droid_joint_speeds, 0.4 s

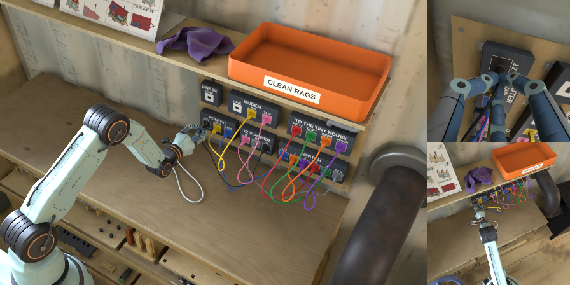R joints 9 46 105 -6 -65 20, 705 -97 141, 100 -7 -6, 3 -29 96, 1, tips 0 -9 147, 5 4 146, -9 4 147. Torso joints 283. Base. Camera -338 -801 1298, 61 38 -70, 52 -85 0

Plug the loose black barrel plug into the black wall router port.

[-0.01, 0.04, -0.10, 0.01, 0.07, 0.00, 0.76, 0.000, 0.002, -0.003, -0.002, -0.002, -0.004, 0.002, -0.002, -0.004, 0.000, 0.000, 0.000, 0.000]
